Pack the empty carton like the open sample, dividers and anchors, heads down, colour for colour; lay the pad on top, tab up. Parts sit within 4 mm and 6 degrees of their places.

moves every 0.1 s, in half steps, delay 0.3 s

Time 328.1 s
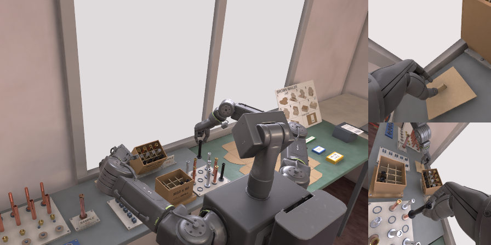C528 R531683560500600501400500504002t512529604i514549606m505537555r492534549l482533544e623653535 L435719539494599508568510428008t513476605i513446606m506464563r492466556l482467550e460652447

R435504378498476500500e441490510
R437502382500476500500
R441504386500478500500
R448502403500480502500
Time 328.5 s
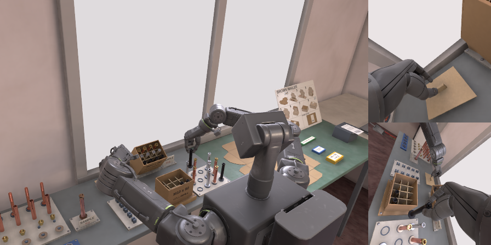C528 R520684541501600501401501490002t513529604i514549606m505537553r492535548l482534543e617652537 L435719539494600508568510428008t513476605i513446606m506464563r492466556l482467550e460652447

R457502419500484502500
R469500444498488502500
R480500461498492500500
R489498477
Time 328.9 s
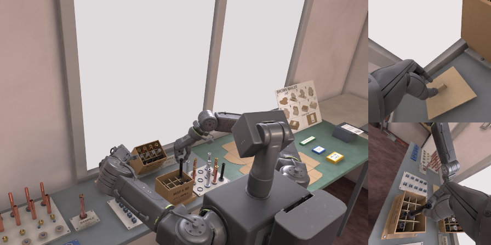C528 R510685523501600501403501478002t513529604i514549606m505537553r491536547l482535543e607651538 L435719539494600508568510428008t513476605i513446606m506464563r492466556l482467550e460652447

R495498486500498500500
hold
hold
hold
